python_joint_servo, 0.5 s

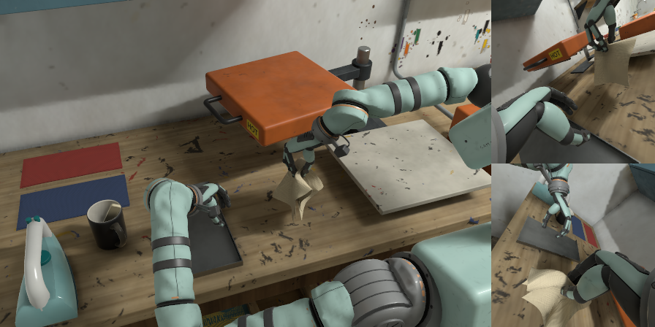R joints 127 23 -89 82 -99 56 -159, 479 188 165, 0 0 -100, 57 82 0, 4, tips 12 27 104, 18 42 106, 4 43 105. L joints 17 65 21 104 128 -94 21, 467 371 103, -4 -40 -91, -87 47 -17, 41, tips 13 -12 105, 18 -66 106, 3 -66 105. Torso joints 183. Camera -271 556 832, 75 -24 -61, -32 -95 -1
right.servo_j([2.215, 0.399, -1.556, 1.435, -1.720, 0.972, -2.773])
right.gripper.move(0.004)
right.move_thumb(0.012, 0.027, 0.104)
right.move_index(0.018, 0.042, 0.106)
right.move_middle(0.004, 0.043, 0.105)
left.servo_j([0.304, 1.126, 0.367, 1.821, 2.230, -1.641, 0.363])
left.gripper.move(0.041)
left.move_thumb(0.013, -0.012, 0.105)
left.move_index(0.018, -0.066, 0.106)
left.move_middle(0.003, -0.066, 0.105)
torso.move(0.183)

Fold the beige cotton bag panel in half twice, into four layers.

right.servo_j([2.276, 0.377, -1.571, 1.398, -1.737, 1.030, -2.662])
right.gripper.move(0.001)
right.move_thumb(0.013, 0.029, 0.104)
right.move_index(0.018, 0.041, 0.105)
left.servo_j([0.232, 1.121, 0.397, 1.859, 2.219, -1.543, 0.532])
left.move_thumb(0.013, -0.013, 0.105)
